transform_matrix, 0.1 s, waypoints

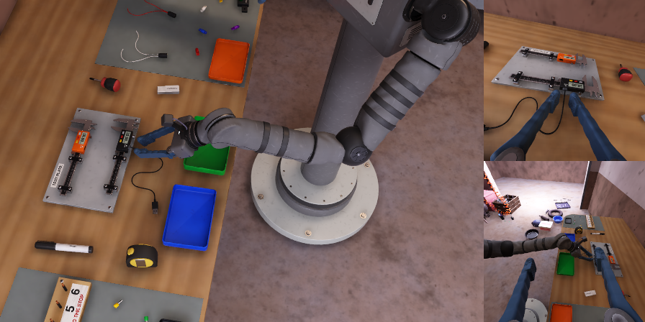R 424 -87 384, 55 64 -53, 82 -54 19, 124. L 719 -40 37, 60 -56 -57, -68 -73 0, 20. Camera 1031 728 1336, -33 -39 -86, -82 57 6
right matrix: 0.168 0.818 0.551 0.424 0.543 -0.543 0.641 -0.087 0.823 0.191 -0.535 0.384; gripper: 0.124
left matrix: 0.419 -0.684 0.598 0.719 -0.392 -0.730 -0.561 -0.040 0.819 0.001 -0.573 0.037; gripper: 0.020

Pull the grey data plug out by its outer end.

left matrix: 0.418 -0.684 0.599 0.732 -0.391 -0.730 -0.560 -0.050 0.820 0.000 -0.572 0.021
